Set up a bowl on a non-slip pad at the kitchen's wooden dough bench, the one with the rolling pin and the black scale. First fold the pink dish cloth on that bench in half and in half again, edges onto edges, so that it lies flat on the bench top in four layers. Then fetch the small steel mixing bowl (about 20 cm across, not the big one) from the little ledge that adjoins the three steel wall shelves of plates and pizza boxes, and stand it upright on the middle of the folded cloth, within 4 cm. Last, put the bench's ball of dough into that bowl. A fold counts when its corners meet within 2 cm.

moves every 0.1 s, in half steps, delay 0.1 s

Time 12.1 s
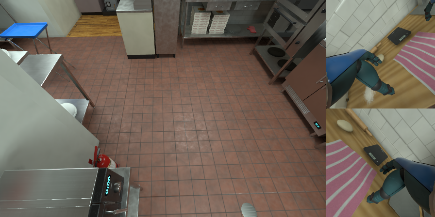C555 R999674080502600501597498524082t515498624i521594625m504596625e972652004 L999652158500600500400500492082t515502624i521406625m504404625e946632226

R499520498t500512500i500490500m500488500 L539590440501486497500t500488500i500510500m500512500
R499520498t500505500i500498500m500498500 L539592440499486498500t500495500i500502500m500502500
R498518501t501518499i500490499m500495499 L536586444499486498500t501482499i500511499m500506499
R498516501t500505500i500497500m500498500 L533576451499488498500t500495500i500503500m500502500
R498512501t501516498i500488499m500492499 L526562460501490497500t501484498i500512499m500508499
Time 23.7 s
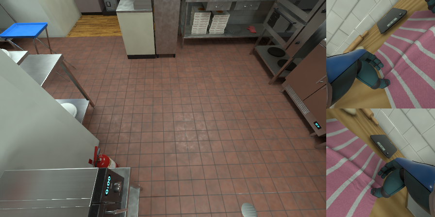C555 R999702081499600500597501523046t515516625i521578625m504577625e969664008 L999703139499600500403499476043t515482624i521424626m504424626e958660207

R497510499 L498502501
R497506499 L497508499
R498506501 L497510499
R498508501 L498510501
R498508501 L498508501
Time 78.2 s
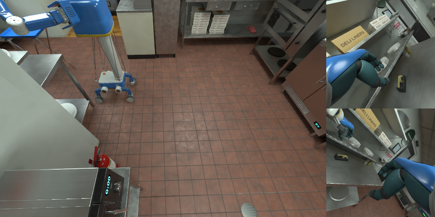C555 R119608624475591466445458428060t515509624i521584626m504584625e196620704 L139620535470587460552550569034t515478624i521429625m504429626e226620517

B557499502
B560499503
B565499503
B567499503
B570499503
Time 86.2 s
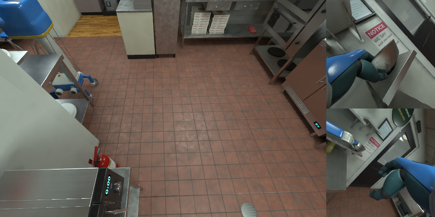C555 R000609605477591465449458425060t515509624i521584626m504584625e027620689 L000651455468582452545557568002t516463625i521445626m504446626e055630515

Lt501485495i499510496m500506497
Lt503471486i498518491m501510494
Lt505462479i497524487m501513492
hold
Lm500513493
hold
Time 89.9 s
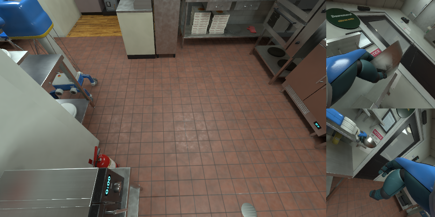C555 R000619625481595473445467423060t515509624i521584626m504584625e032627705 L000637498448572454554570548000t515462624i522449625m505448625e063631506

R521530567509504495500 L517496618498524501500e499504503
R520528563507502495500 L526500614501522502500e495502504
R517524556507500495500 L535504611503518501500
R514520548504502494500 L543504610503514501500
R512520544505502496500 L553508606502510499500
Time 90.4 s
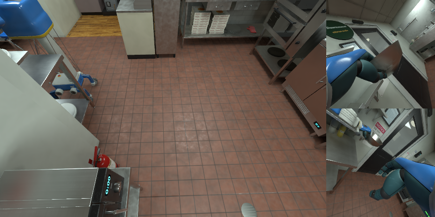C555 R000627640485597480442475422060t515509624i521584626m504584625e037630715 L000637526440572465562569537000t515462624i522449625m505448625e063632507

R514520542505502496500 L561508601502510499500
R514518542505500496500 L568510596503508501500e496512506
R515516541505500496500 L571510593503508501500e493512509
R514516542505502496500 L573512592503508501500t509461478i498519490e490512512
R514518542505502496500 L573512592502510499500e487514516
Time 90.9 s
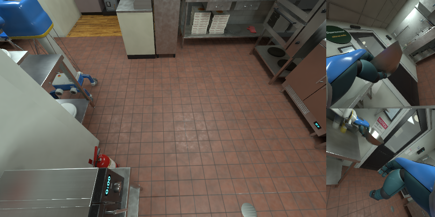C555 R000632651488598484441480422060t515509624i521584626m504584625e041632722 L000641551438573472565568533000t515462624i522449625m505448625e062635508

R513518540505502496500 L575514591502510499500
R513518540505500496500 L575514591502508499500
R513518540505500496500 L573514592503508501500
R513518540505502496500 L572512590503508501500e471520541
R512518538505502496500 L573512592503510501500e469518544
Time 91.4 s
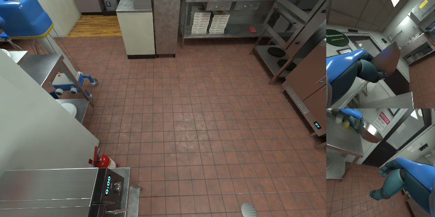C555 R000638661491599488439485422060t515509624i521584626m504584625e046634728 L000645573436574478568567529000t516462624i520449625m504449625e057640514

R512516538506502498500 L572510590503510501500m500510495e467516553
R511514534506500498500 L564510580502508499500e468518557
R511512530506500498500 L556508569502506499500e472516551
R508508522503500497500 L546508553m502509496e478514543
R508506514 L533504537501504502500e486508531
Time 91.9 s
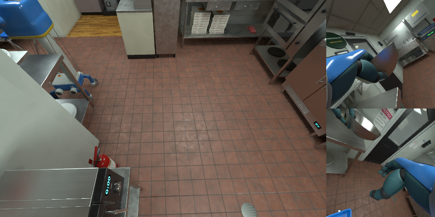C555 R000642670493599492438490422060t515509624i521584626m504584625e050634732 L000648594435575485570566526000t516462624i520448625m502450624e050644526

R505502507 L520500518e493504515
Le498500505
Lt506461478m501509495
hold
hold
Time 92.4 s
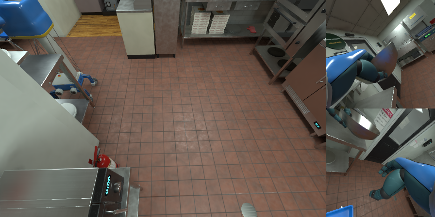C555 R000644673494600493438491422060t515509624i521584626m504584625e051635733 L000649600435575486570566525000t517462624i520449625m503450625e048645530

hold
Lt505461478m502507496
R505496496 L502498495
L502500495
hold
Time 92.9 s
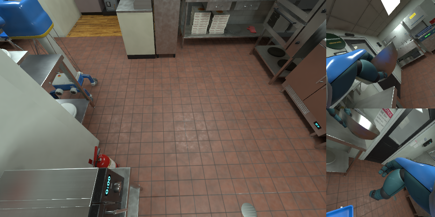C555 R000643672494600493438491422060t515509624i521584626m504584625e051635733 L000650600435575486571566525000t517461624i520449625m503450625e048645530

R503496497 Lt505462478m501509495
L503496497
hold
hold
B497500500
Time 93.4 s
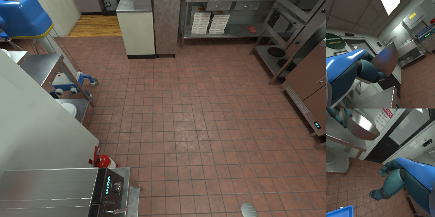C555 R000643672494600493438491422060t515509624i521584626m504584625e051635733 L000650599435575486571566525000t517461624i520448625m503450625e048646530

B491500500
Lt504462478 B484500499
B478499499
B472499499
B466499498
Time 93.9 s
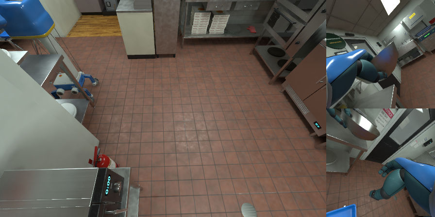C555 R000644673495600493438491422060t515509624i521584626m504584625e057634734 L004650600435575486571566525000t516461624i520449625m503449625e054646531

B461499498
B455499498
B450499498
R507494497 Lt503462478 B445499497
B440498497
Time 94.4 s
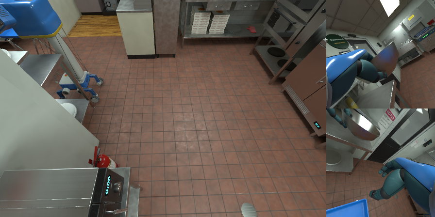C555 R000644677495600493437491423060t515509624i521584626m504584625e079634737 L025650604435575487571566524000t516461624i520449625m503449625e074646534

B437498497
B434498497
B431498497
B428498497
B426498496
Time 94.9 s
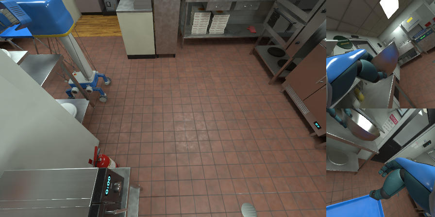C555 R034644683494600493436491423060t515509624i521584626m504584625e114635742 L058650609435575487571566524000t516461624i520449625m503449625e107646539

B425498496
B424498496
B424498497
B425498496
B426498496
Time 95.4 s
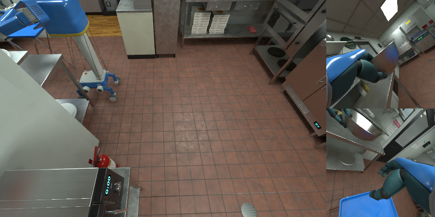C555 R074643689494600493435491424060t515509624i521584626m504584625e155635747 L098650615434575488571566523000t516461624i520449625m503449625e145646544

Lt502462479 B425498496
B428498497
B431499497
B434499497
B437498497
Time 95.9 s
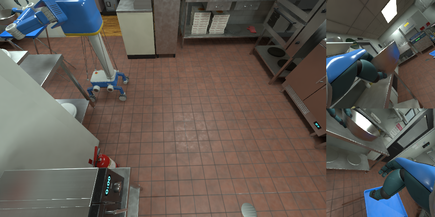C555 R113643695494600493434491425060t515509624i521584626m504584625e194635752 L136650621434574489572566522000t515461624i520449625m503449625e182646549

B441498497
B446499497
B450499498
B455498498
B461499498
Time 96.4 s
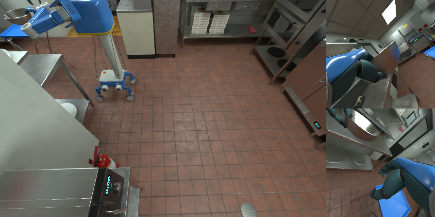C555 R144643699494600493434491426060t515509624i521584626m504584625e225635755 L166650625434574490572566521000t515461624i520449625m503449625e211646552

B467499498
B473499499
B479499499
B486500499
B492500500
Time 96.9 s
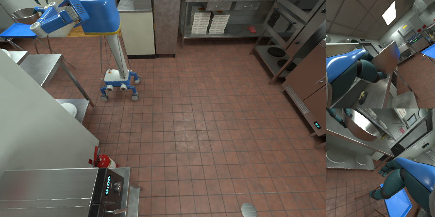C555 R161643701494600493433491426060t515509624i521584626m504584625e243635757 L182650627434574490572566521000t515461624i520449625m503449625e227646554

B496500500
B496501498
B492502496
L506494500501500502500 B486502494
B480503491
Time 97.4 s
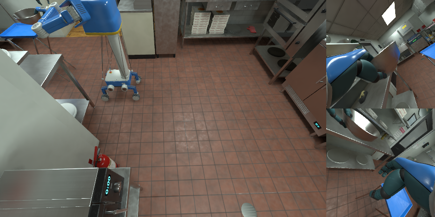C555 R163644702494600493433491427060t515509624i521584626m504584625e247635757 L185650627434575490572566520000t515461624i520449625m503448625e230646554

Lt502462478i499519490 B475504489
B471505487
B466505484
Li498516492 B461507482
Lm502512494 B457508480
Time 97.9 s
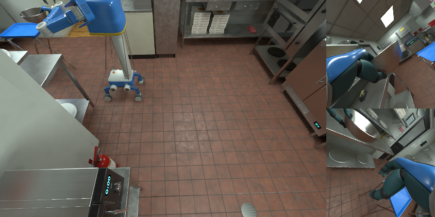C555 R180644707494600493430491429060t515509624i521584626m504584625e266634759 L198650632434575494573566517000t514462624i522450624m503448625e240646557

B453508479
B449508477
Li499518491m501513492 B445510475
B442511473
B439511471
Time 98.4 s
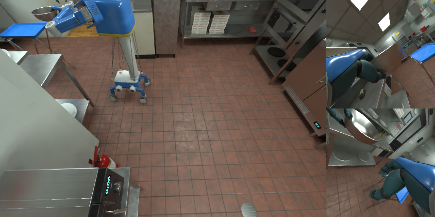C555 R212644714493600494424491435060t515509624i521584626m504584625e301634759 L223650638433575499574566511000t513461624i520449624m506447626e259646560

Lt505462479i498516493m496515492 B436511470
Li498513494m496516491 B433512469
Lt510463479i498510495m496518490 B430513468
Li497508496m498517490 B429513468
Lt513462479i497506497m500516491 B426514466
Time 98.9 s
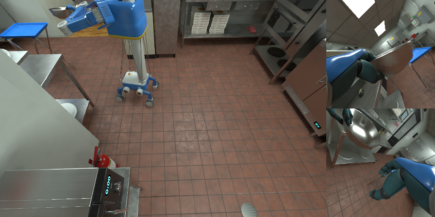C555 R254644720492600494418491444060t515509624i521584626m504584625e347635755 L258650643434575506575566503000t507461623i523453623m505446626e284646561

Lt515462479i499512494m500515492 B425514465
B425514465
L502496495 B424514465
Lt514462478i495507496m499517490 B423514465
Lt515461478i495503499m497519489 B424514465
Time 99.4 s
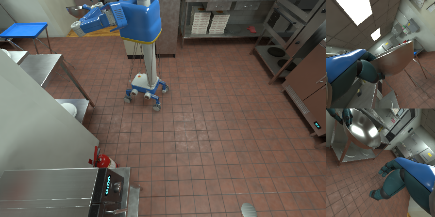C555 R304644721492600495411491455060t515509624i521584626m504584625e401635743 L298650644435575514575566494000t508460623i525454623m508446626e314646560

Lt516461477i495505497m498518489 B424514465
Lt517461478i497512494m500515492 B425514466
Li498517491m500513492 B425514466
B427514467
Li495514493m497518489 B429514467
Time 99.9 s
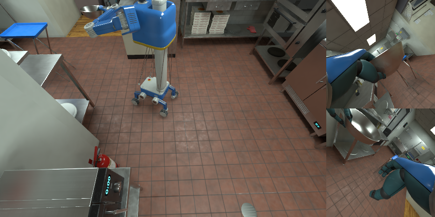C555 R354643715491600497406491466060t515509624i521584626m504584625e453635726 L338650639437575522573566484000t512460624i525450624m508448625e343646554

Lt515462477m496521487 B431513468
B434512469
Lt517461477i500515493m499516491 B436511470
Li500518491m500512493 B440511472
Lm500508495 B442510474
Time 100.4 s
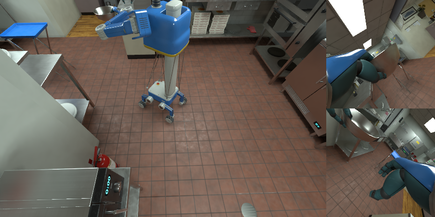C555 R398643705491600498403491478060t515509624i521584626m504584625e498635704 L374650631440575530571566476000t516461624i519448625m505451624e369646546

B446509476
Lt506460476i497517491m499508495 B449509477
Lm501506497 B454508478
Lm501502499 B459507481
Lm502501500 B463506483
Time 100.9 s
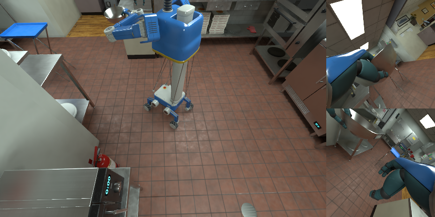C555 R432643693491600499401491486060t515509624i521584626m504584625e530635683 L401650622443574535568566470000t521461624i522448625m502452623e388646538

Lt504461477m501505498 B466506485
B472505487
Lt504462477m501508496 B477504489
B482503491
B486502494
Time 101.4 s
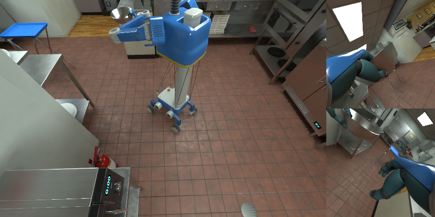C555 R451643685491600499401491491060t515509624i521584626m504584625e549635670 L416650615445574538567566466000t521461624i523448625m504451624e399646532

B492501497
Lt503461477
B498499498
B495498497
B491496496
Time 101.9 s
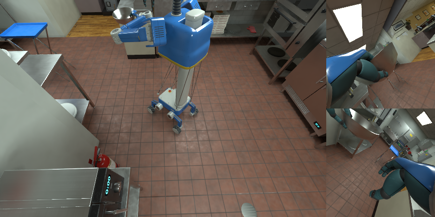C555 R455643683491600499401491493060t515509624i521584626m504584625e554635666 L420650614446575539566566465000t520461624i523448625m505451624e402646531

Lt502461477 B488495494
B485493492
B482492490
B478490488
Lt501462478i497518492 B475489486
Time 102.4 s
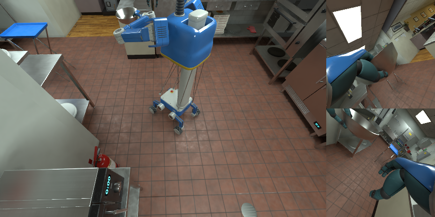C555 R466643682491600499401491495060t515509624i521584626m504584625e564634664 L429650614447575540566566464000t520461624i523448625m505451624e409646532

B472488485
B469486483
Lt502462477i499520490 B465485481
B462484480
B459482478
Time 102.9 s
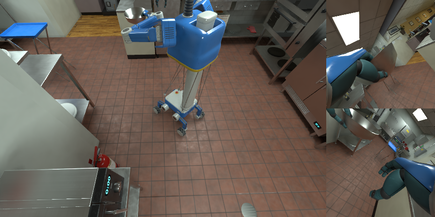C555 R491643681491600500400491501060t515509624i521584626m504584625e588635656 L449650615449575543563566460000t518461624i520448625m505451624e425646533

B457481477
B454480475
B451479473
Lt501462477m500507497 B449478472
B447477471
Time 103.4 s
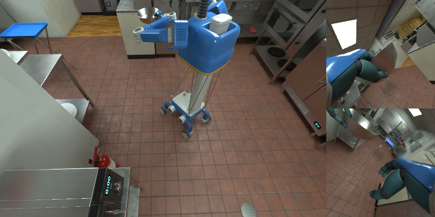C555 R528644675491600501401491510060t515509624i521584626m504584625e622635642 L481650613453575547560566454000t518461624i520448625m505451624e450646534

B445476470
B442475469
B440475468
B437474466
B437473465
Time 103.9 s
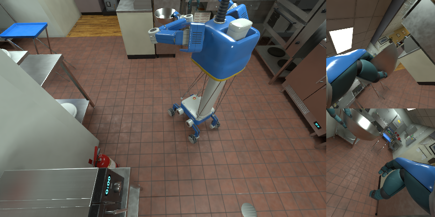C555 R575644664491600501403491521060t515509624i521584626m504584625e665635620 L521650608459575552554566448000t517461624i520448625m505450624e481646532

B434472464
B432472464
B431472463
Lt501461478 B431471462
B430470462
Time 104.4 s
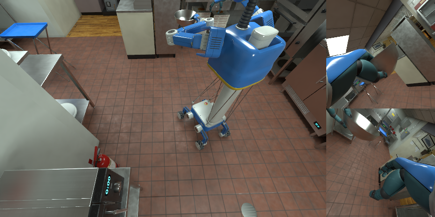C555 R627644643491600503406491533060t515509624i521584626m504584625e710635588 L567650595466575557547566442000t517461624i520448625m505450624e517646525

B428470462
B428470461
B427470460
B426469460
B426469460
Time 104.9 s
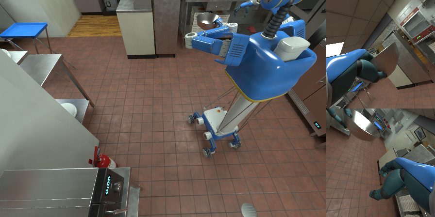C555 R680644614492600504412491546060t515509624i521584626m504584625e754635548 L613650574474575561538566435000t516461624i520448625m505450625e554646512

B426469460
B427470461
B427470461
B428470461
B429470461
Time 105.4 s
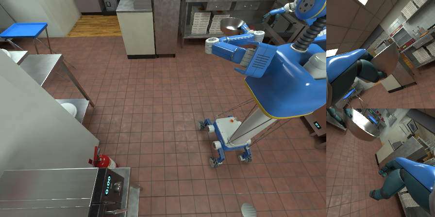C555 R730644576492600505419491559060t515509624i521584626m504584625e794635500 L658650547483575564528566431000t516461624i520448625m505450625e590646494

B429470462
Lt501461477i499518491 B430471463
B431471463
B432471463
B434472464
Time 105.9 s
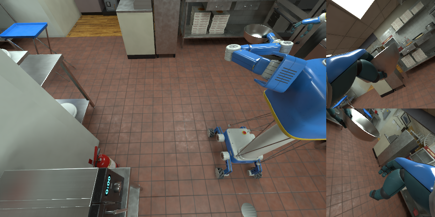C555 R772644533493600506428491569060t515509624i521584626m504584625e824635449 L697650514492575566518566427000t516461624i521448625m505450625e622646471

Lt501461477i498516492 B435473465
B437474466
B438474467
Lt502461477i497513494m499511494 B441475468
Li497511495 B443476469
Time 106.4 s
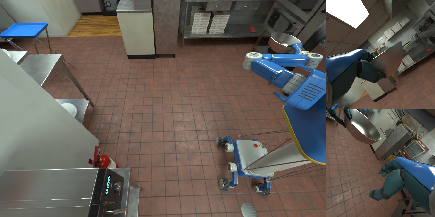C555 R804644489494600507438491578060t515509624i521584626m504584625e846635399 L727650480501575567509566426000t514461624i524450624m505447626e648646447

Li497510496m500514493 B445476470
Lt508461478m503511495 B447477471
B450479473
Li496513494 B452480474
Lt508462478m502514493 B456481476
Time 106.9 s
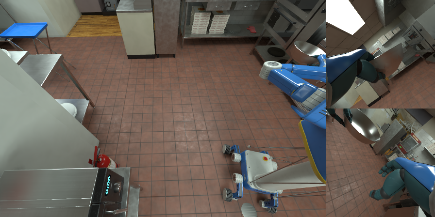C555 R828643449495600508447491584060t515509624i521584626m504584625e859635355 L750650448508575566501566425000t511460623i523449625m503445627e668646424

Lt510463478i497513494m501516491 B458482477
Li499516492 B461483479
Li500517492m500516491 B464484480
Lt512463478i499515493m499517491 B468485482
Li499513494m501515492 B470487484
